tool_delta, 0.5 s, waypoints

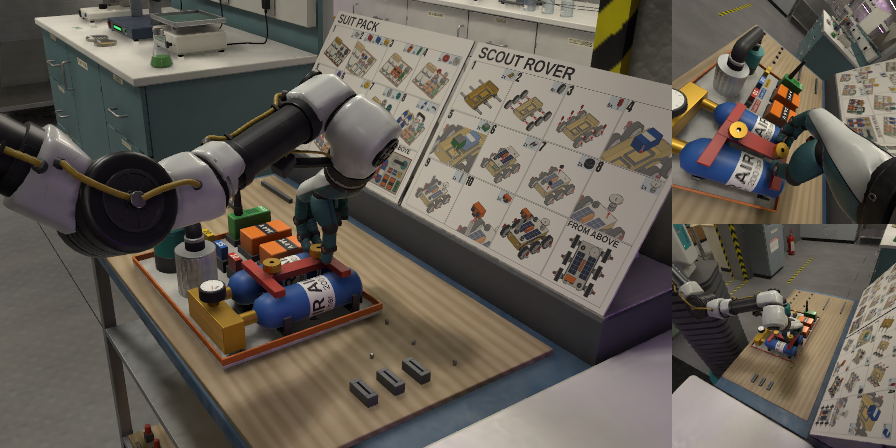R -25 457 916, 0 100 -1, -45 1 89, 30, tips 15 25 124, 24 69 125, 6 69 125, -10 41 66, -21 39 60. Base. Camera 535, 0 42 91, 100 0 0

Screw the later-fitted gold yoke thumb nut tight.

R499502499499500447499t499501500m500499500r500500499l500500500 B500500500
